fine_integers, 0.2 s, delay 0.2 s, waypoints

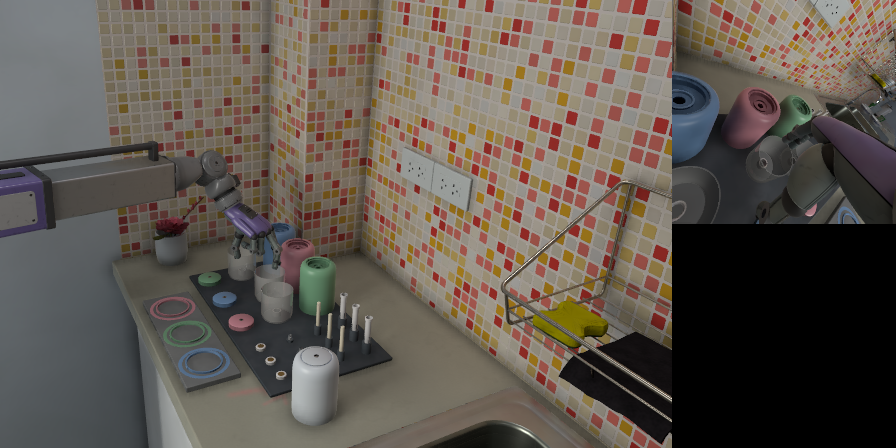R 809 -160 105, 0 0 -100, 35 -94 0, 84, tips 15 -2 122, 23 96 121, 6 97 123, -8 32 78, -18 32 71. Base. Camera -36 -1105 746, 70 59 -40, 66 -75 5
80865,-15969,10524,30901,5611,-51,8433,1519,-247,12205,2324,9643,12110,578,9731,12289,-839,3160,7828,-1828,3235,7079,0,0,0

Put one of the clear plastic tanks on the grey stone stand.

81797,-18181,10429,30670,6685,47,8417,1511,-229,12205,2328,9637,12112,583,9760,12290,-852,3136,7816,-1836,3260,7110,31,16,-1
